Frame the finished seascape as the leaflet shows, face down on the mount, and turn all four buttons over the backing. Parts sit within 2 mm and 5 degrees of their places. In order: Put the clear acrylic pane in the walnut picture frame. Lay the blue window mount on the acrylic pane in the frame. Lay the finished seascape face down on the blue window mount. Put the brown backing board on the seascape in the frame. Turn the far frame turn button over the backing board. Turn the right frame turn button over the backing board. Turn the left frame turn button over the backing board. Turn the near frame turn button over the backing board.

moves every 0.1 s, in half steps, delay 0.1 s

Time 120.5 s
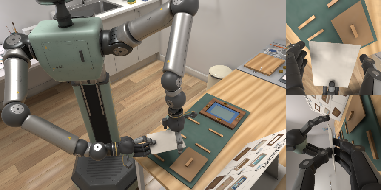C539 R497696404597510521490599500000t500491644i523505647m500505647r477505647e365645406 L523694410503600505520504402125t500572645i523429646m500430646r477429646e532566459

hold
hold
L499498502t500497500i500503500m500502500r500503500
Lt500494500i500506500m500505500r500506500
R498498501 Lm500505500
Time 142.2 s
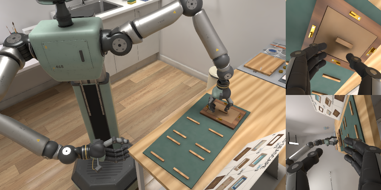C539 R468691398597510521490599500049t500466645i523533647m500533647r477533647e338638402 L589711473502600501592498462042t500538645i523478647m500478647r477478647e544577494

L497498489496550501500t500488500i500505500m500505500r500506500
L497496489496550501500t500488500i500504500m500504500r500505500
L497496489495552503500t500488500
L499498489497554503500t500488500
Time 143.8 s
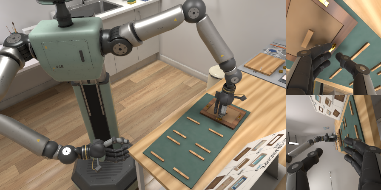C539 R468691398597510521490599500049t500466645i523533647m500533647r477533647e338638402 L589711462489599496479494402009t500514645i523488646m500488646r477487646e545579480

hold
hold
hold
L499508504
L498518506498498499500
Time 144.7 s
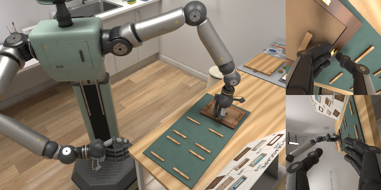C539 R468691398597510521490599500049t500466645i523533647m500533647r477533647e338638402 L589717463489599494482493402009t500514645i523488646m500488646r477487647e546583481

L497510503500452500500
L496510507499448502500i500496502
L498510508499446502500t500499499
L498508508499444502500i500494503
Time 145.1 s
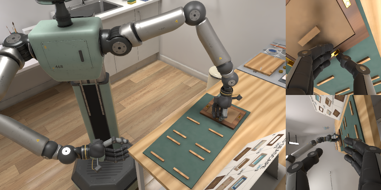C539 R468691398597510521490600500049t500466645i523533647m500533647r477533647e338638402 L589718463492599491516492402010t500516646i523491645m500488646r477487647e547584485

L497508510499442502500t500498499i500492503m500499502
L497508510499444502500t500497499i500491504
L497508510499446502500i500490504
L495508509499446502500t500496499i500490504m500498502
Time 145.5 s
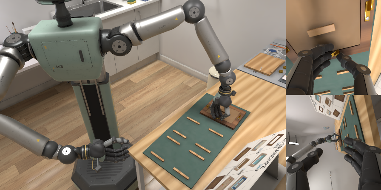C539 R468691398597510521490600500049t500466645i523533647m500533647r477533647e338638402 L589718464497599489554492416011t500516645i523492645m500488646r477487647e547583490

L495508509499446502500i500489504
L495508511499444502500i500488504m500498502
L493510510499446502500t500496498i500488504
L493510510499446502500t500496498i500487504
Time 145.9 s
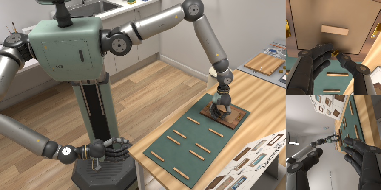C539 R468691398597510521490600500049t500466645i523533647m500533647r477533647e338638402 L590717465502599488583492444010t500516645i523490645m500488646r477487647e546582493

L493510510499444502500i500487505m500498502
L491510508498444501500t500496498i500487505
L489510507498442501500i500486505m500498502
L489510507499444502500t500496499
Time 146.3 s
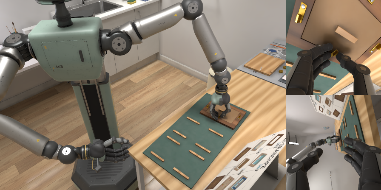C539 R468691398597510521490600500049t500466645i523533647m500533647r477533647e338638402 L589717466506599490598492481010t500515645i523489646m500487647r477487647e546582496

R499498502 L489512507499456502500
L490510505498474501500t500496499i500486504
L492510506498508501500m500499501
L494508505499538502500t500498499i500493503m500501500r500502500
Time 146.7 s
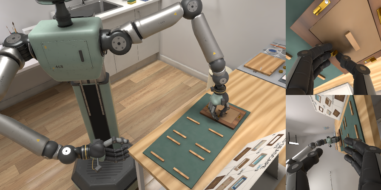C539 R468691398597510521490600500049t500466645i523533647m500533647r477533647e338638402 L589717467509599492599492511010t500515645i523489646m500487647r477487647e546582498

L494500505500546500500t500497499i500500501m500503499
L496490505498538499500t500494498i500504499m500505498r500503499
L498476508498522499500t500492497i500507498m500505498r500503499
L494464513500508500500t500500501i500502499m500499500r500500501
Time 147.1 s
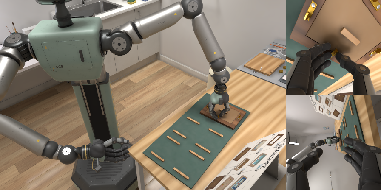C539 R468691398597510521490599500049t500466645i523533647m500533647r477533647e338638402 L588716467505599490598493483007t500513645i523486647m500489647r477489646e545580497

L485468537505504504500r500499500
L475482562509504505500t500504502r500499501
L474494574510504507500
L473498577510504507500
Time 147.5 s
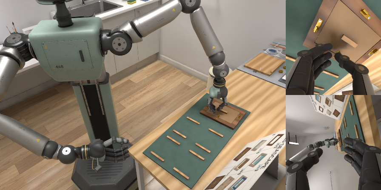C539 R468691398597510521490600500049t500466645i523533647m500533647r477533647e338637402 L585711475503600493597496477006t500512645i523489646m500489647r477489646e542574498

L477500570510504507500
L480498554508504507500
L489498530
L495498509
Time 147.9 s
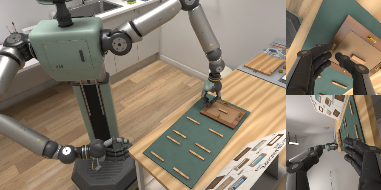C539 R468691398597510521490599500049t500466645i523533647m500533647r477533647e338637402 L580711489497600500597503474007t500513645i523489646m500488647r477489647e541572498

hold
hold
L499508502
L500520500502498501500
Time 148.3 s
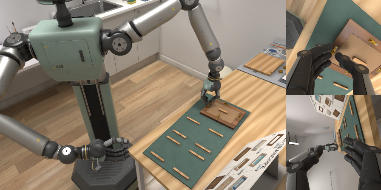C539 R468691398597510521490599500049t500466645i523533647m500533647r477533647e338637402 L580711490497600501597503474007t500513645i523489646m500488647r477489647e541572499

L501528498502492501500
L499530498502484501500
L499520502500468500500
L497510503500456500500
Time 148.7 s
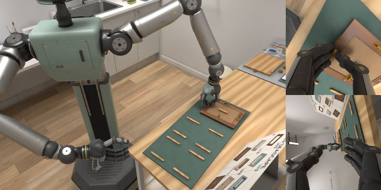C539 R468691398597510521490599500049t500466645i523533647m500533647r477533647e338637402 L580717489496600502599504483006t500512645i523489646m500488647r477489647e544577498

L496508505500458500500
L496510505500464500500m500501500
L497510503500462500500t500502501
L499512502502460501500
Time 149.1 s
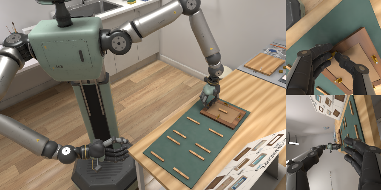C539 R468691398597510521490600500049t500466645i523533647m500533647r477533647e338637402 L580717490497600500599503514007t500512644i523489646m500487647r477488647e544578501

L500512500501462502500t500502501r500500499
L500512500499462502500t500503501m500503499
L500512500500460500500
L501512498500460500500m500504499
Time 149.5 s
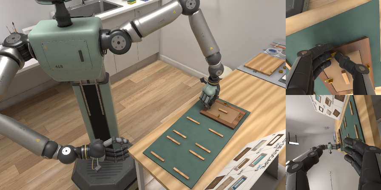C539 R468691398597510521490600500049t500466645i523533647m500533647r477533647e339638402 L581717490497600500591503542008t500512644i523489646m500486647r477489646e544579503

L501510498500460500500t500504502m500505499
L501510496500458500500
L503510497498458499500m500506499
L505510497498458499500
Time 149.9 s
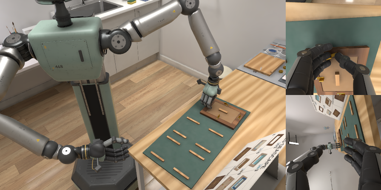C539 R468691398597510521490600500049t500466645i523533647m500533647r477533647e339638402 L581717490497600500574502567008t500512644i523489646m500486647r477488646e544580505

L504510499498460499500t500504503m500507499
L504512499498458499500
L504512499500458500500m500507498
L506512500500460500500t500505503m500507498
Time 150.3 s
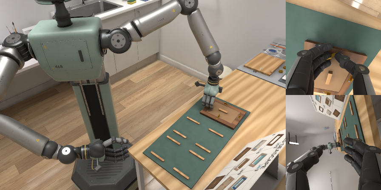C539 R468691398597510521490600500049t500466645i523533647m500533647r477533647e339638402 L581717489498600499550502586008t500512645i523489646m500487648r477488646e543581508

L506512500498460499500m500508497
L506512500498460499500
L506512502498458499500
L506512502498458499500m500509497
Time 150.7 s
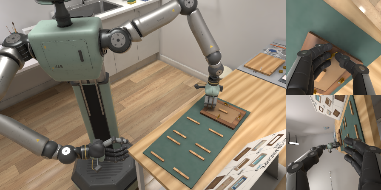C539 R468691398597510521490600500049t500466645i523533647m500533647r477533647e339638402 L582717489499600499523502597008t500512645i523489646m500487648r477488646e543582510

L506512502498458499500m500509496
L507512504498460499500t500506502
L507512504498460499500m500510496
L507512504498466499500
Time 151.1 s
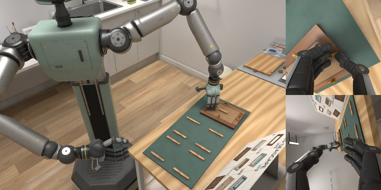C539 R468691398597510521490600500049t500466645i523533647m500533647r477533647e339638402 L582717489499600498492502600008t500513645i523489646m500487648r477488646e543583513

L505510504498494499500t500506503m500510496
L505506504499522498500t500507503i500499501m500509496r500499501
L505496504499536498500
L505486506500536500500t500507503m500506496
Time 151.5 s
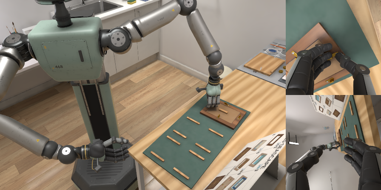C539 R468691398597510521490600500049t500466645i523533647m500533647r477533647e338638402 L583717489499600498493502600006t500514645i523488647m500490646r477488646e543583513

L501474502500526500500
L504464495499518498500t500498499m500498500
L520468483499538496500t500496498m500495502
L541480466502568494500t500495498m500493504
